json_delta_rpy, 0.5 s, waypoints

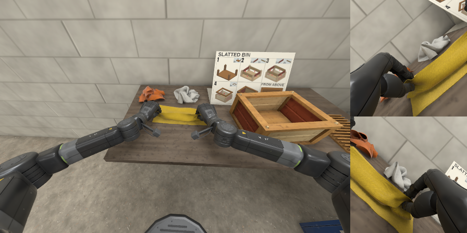R 621 -94 38, 63 13 -76, 73 25 64, 0, tips 13 36 124, 24 46 124, 8 49 126, -10 43 56, -22 42 51. L 625 122 39, 62 -16 -77, -72 27 -64, 0, tips 12 -40 125, 23 -51 126, 6 -51 125, -10 -43 56, -22 -42 51. Base. Head 3 35. Camera 162 5 469, 71 4 -70, 5 -100 -1

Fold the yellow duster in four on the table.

{"right": {"position": {"x": 25.9, "y": -3.1, "z": 43.4}, "rotation": {"roll": -0.2, "pitch": 4.8, "yaw": 0.0}, "thumb": {"thumb_x": 4.1, "thumb_y": 22.6, "thumb_z": -8.6}, "index": {"index_x": -4.1, "index_y": -8.8, "index_z": -3.2}, "middle": {"middle_x": -3.5, "middle_y": -10.9, "middle_z": -6.1}, "ring": {"ring_x": -0.6, "ring_y": -0.4, "ring_z": 0.5}, "little": {"little_x": 0.5, "little_y": -0.4, "little_z": 0.5}}, "left": {"position": {"x": 26.9, "y": -2.9, "z": 41.6}, "rotation": {"roll": 0.1, "pitch": 4.8, "yaw": -0.2}, "thumb": {"thumb_x": 4.8, "thumb_y": -24.0, "thumb_z": -9.4}, "index": {"index_x": -2.7, "index_y": 11.8, "index_z": -4.8}, "middle": {"middle_x": 0.2, "middle_y": 9.8, "middle_z": -4.9}, "ring": {"ring_x": 0.1, "ring_y": 0.4, "ring_z": 0.0}, "little": {"little_x": 0.5, "little_y": 0.3, "little_z": 0.2}}, "base": {"forward": 0.0, "left": -0.1, "turn_left": 0.0}, "head": {"pan": 0.1, "tilt": 0.0}}
